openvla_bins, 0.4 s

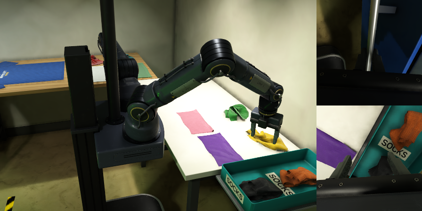R 435 129 1137, 11 83 55, 78 28 -56, 79. L -156 48 1858, 57 70 43, 79 -61 -5, 12. Base. Camera 1568, 1 -90 -44

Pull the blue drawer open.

128 128 128 128 128 128 184 91 132 118 128 128 128 0 128 128 128
